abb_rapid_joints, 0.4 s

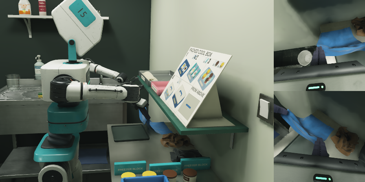R joints 85 -8 -99 81 -127 63 -114, 498 204 115, 49 33 -81, 57 -82 0, 1. L joints 102 88 -117 117 -120 48 -137, 490 431 120, 57 2 -82, 4 -100 0, 2. Torso joints 402. Base. Camera 259 -1348 673, 10 97 -24, 99 -10 1
T_ROB_R: MoveAbsJ [84.6,-8.2,-99.5,81.1,-127.1,62.6,-113.7], vmax, fine, tool0;
T_ROB_R: g_MoveTo 0.7;
T_ROB_L: MoveAbsJ [101.9,88.4,-116.8,117.1,-120.4,48.2,-137.2], vmax, fine, tool0;
T_ROB_L: g_MoveTo 2.1;
Set_torso [402.2];
Set_base [0.0,0.0,0.0];

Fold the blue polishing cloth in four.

T_ROB_R: MoveAbsJ [88.3,-5.8,-97.0,88.1,-124.0,69.3,-109.7], vmax, fine, tool0;
T_ROB_R: g_MoveTo 0.0;
T_ROB_L: MoveAbsJ [104.4,90.3,-112.9,123.2,-117.5,56.1,-136.5], vmax, fine, tool0;
T_ROB_L: g_MoveTo 0.0;
Set_base [-0.1,0.0,0.0];
